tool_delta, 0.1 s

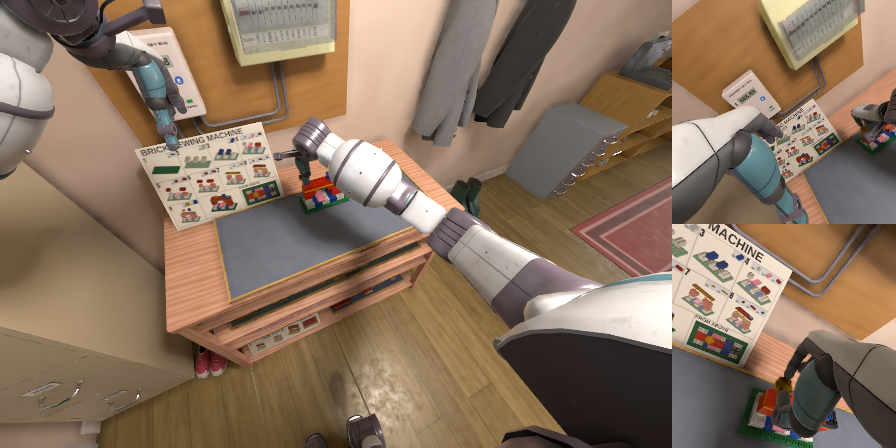R -115 579 678, -1 100 0, -26 -1 96, 12, tips 25 35 133, 26 80 135, 9 55 79. L -324 248 457, 0 100 0, 33 0 -94, 119, tips 22 14 152, 30 -130 154, 6 -130 154. Camera 1497, 0 78 62, 100 0 0

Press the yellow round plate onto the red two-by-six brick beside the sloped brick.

R466500505501499511488t500508497i501493497m500500500 L500500500500500500500
